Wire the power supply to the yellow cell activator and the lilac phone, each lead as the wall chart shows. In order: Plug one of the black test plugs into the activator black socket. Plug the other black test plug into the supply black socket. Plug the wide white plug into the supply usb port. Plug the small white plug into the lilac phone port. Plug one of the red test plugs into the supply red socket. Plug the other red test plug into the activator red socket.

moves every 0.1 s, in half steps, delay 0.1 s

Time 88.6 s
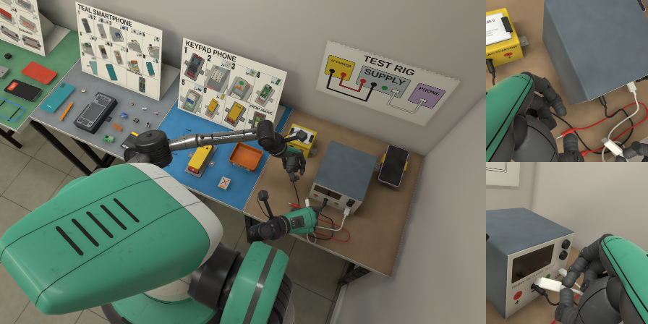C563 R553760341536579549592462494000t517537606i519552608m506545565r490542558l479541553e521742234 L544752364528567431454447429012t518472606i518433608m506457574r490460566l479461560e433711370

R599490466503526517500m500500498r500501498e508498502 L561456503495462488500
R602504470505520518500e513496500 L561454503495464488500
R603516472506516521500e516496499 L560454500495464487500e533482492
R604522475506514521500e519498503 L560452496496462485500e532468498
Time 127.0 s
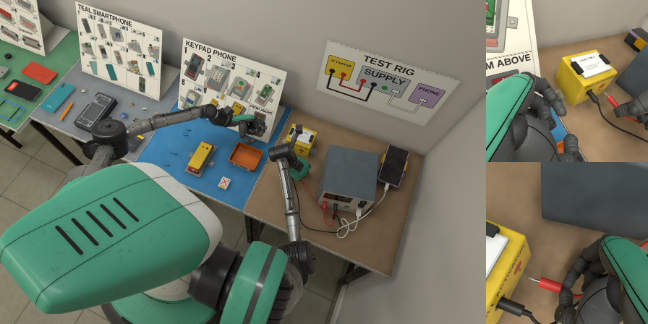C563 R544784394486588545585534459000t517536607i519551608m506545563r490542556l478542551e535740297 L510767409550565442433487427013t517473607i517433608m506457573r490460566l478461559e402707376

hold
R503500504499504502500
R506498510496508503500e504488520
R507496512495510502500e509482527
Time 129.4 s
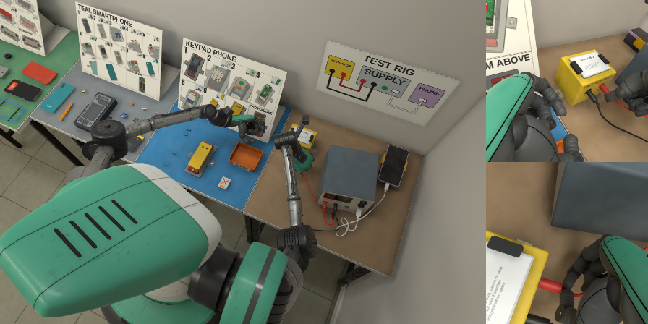C563 R548783400487590541580534450000t516536607i519552608m506545563r490542556l478542551e535734307 L510766409550565443433487427013t517473607i517433608m506457573r490460566l478461559e402707376

R514494531
R515494532
R515494529
R512496521
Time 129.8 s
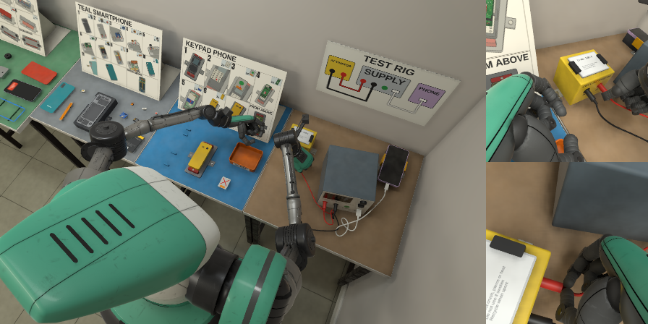C563 R548783400487590541580534450000t516537607i519553608m506545563r490542556l478542551e535733309 L509766408550565443433488427013t517473607i517433608m506457573r490460566l478461559e402707376

R508498511
R504498502
R500500496
hold
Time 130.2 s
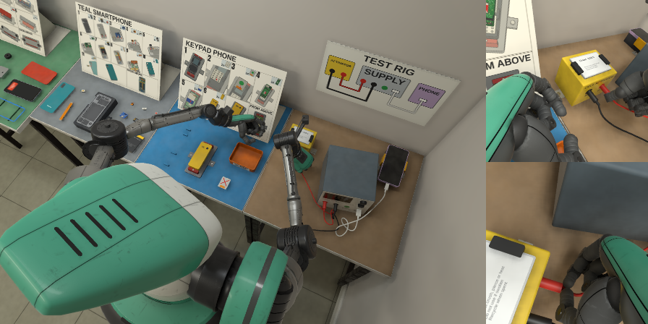C563 R548783400487590542580535451000t517537607i519552608m506545563r490542556l478542551e535734307 L510767410550565443433487427013t517473607i517433608m506457573r490460566l478461559e402707376

R499500497
Ri501494496r500501499
Rt501506497i501495497
hold
Rt501502498i501500498m500500502r500499502l500499501
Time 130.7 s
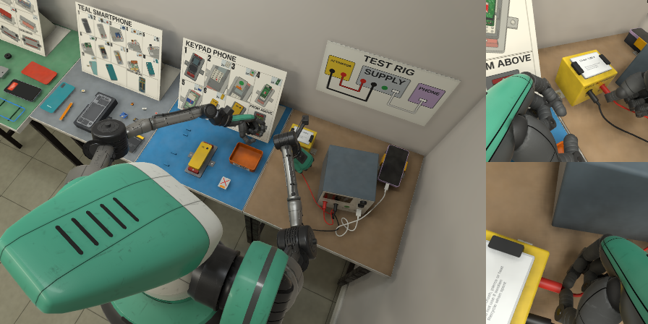C563 R548783400487590542580534451000t517536607i519552608m506545563r490543556l478542551e535735307 L510767410550565443433487427013t517473607i517433608m506457573r490460566l478461559e402707376

Rt500496499i499509499m500499504r500499504l501497503
Rt500491501i498515500m500497508r500497507l501498507
Rt500489502i498514501m500499509r500498507
Rt500493501r500499505l500500504
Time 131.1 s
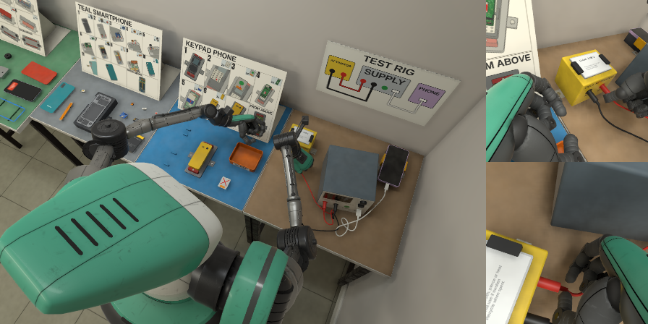C563 R548783399487590542580534451007t517530607i518563608m506543569r490540562l479539556e535735307 L510767409550565443433487427013t517473607i517433608m506457573r490460566l478461559e402707376

Rt500498499m500501504
Rr500500502l500500501
hold
hold
R501496498
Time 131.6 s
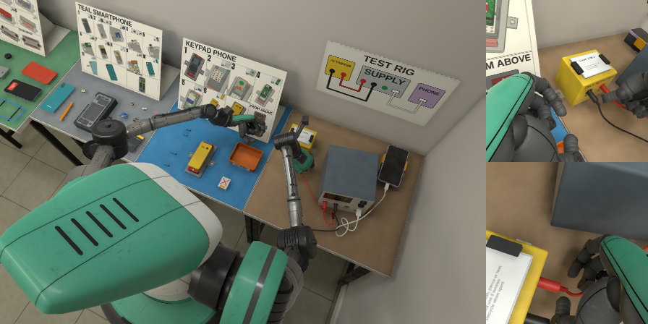C563 R548783399487590542580534451014t517527607i517568608m506544575r490540566l478539559e535735306 L510767409550565443433487427013t517473607i517433608m506457573r490460566l478461559e402707376

R498482486
R496466476504500497500
R493458479512500488500
R492458489520498477500e517512466
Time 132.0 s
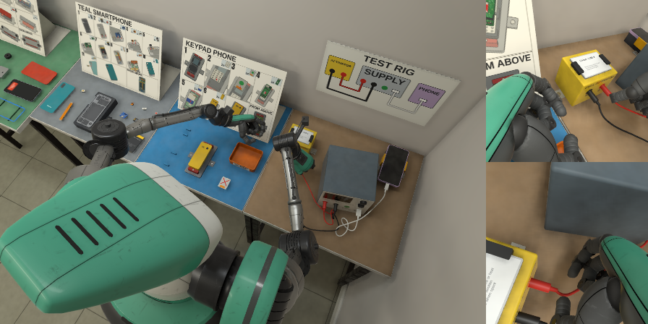C563 R547778396489589544581534451014t517527607i517568608m506544575r490540566l478539559e536736304 L510767410550565442433487427013t517473607i517433608m506457573r490460566l478461559e402707376

R489460499525496472500
R491458505525494472500
R491452509523490471500
R492442512521486470500
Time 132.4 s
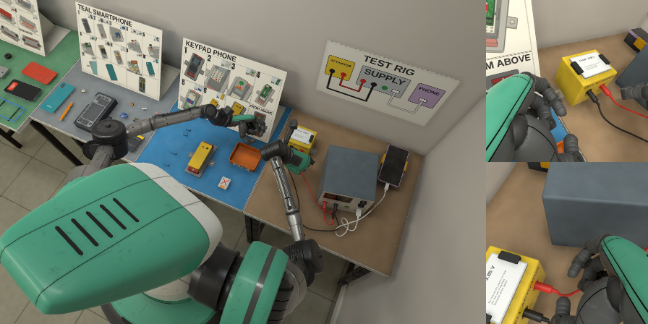C563 R546769397504581559588525460014t517527607i517568608m506544575r490540566l478539559e539738297 L510767409550565442433487427013t517473607i517433608m506457573r490460566l478461559e402707376

R489438513521484470500
R490440511521484470500
R493444510521486470500e525492490
R494452508522486473500e526490488
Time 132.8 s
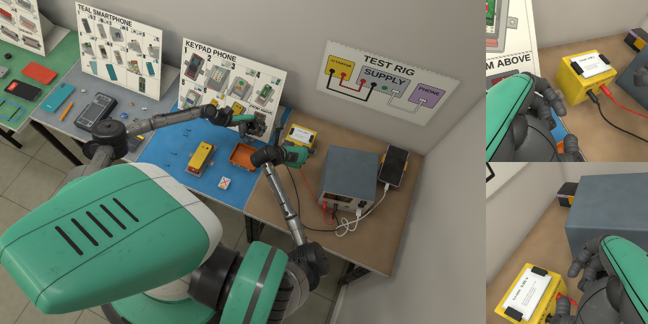C563 R544756400513569571596509473014t517527607i517568608m506544575r490540566l478539559e543738295 L510767409550565443433487427013t517473607i517433608m506457573r490460566l478461559e402707376

R495462506520488478500
R496472505517490484500
R496484503509494491500
R499494502504498497500
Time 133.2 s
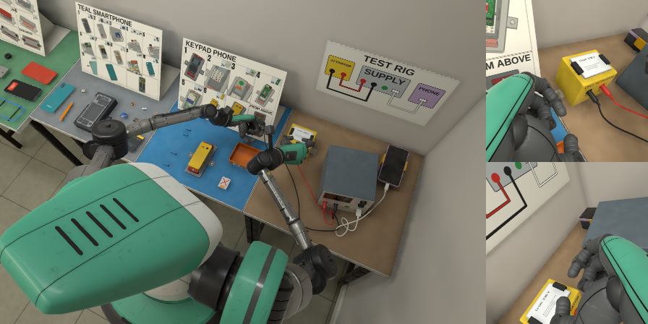C563 R543748401517556581598498481014t517527607i517568608m506544575r490540566l478539559e547736292 L510767409550565443433487427013t517473607i517433608m506457573r490460566l478461559e402707376

hold
hold
hold
hold
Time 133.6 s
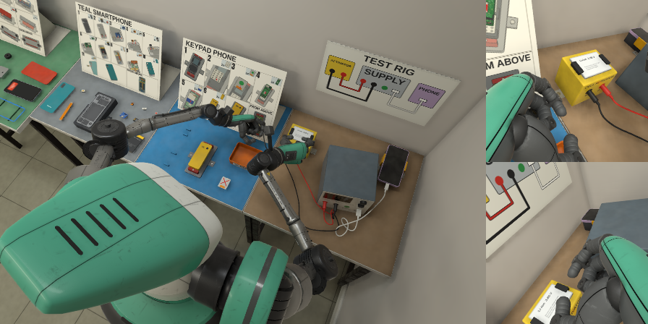C563 R543747401517556581598498482014t517527607i517568608m506544575r490540566l478539559e547736292 L510767409550565443433487427013t517473607i517433608m506457573r490460566l478461559e402707376

hold
hold
hold
hold
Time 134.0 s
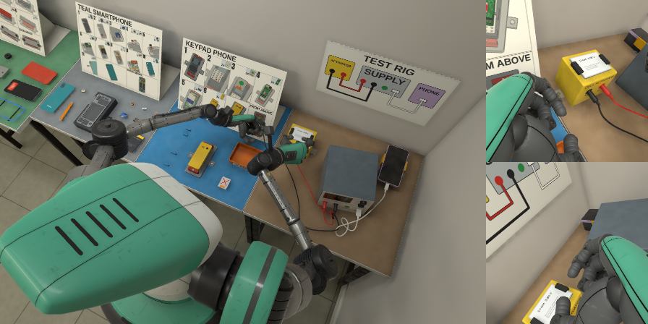C563 R543747401517556581598498481014t517527607i517568608m506544575r490540566l478539559e547736292 L510767409550565443433487427013t517473607i517433608m506457573r490460566l478461559e402707376

done
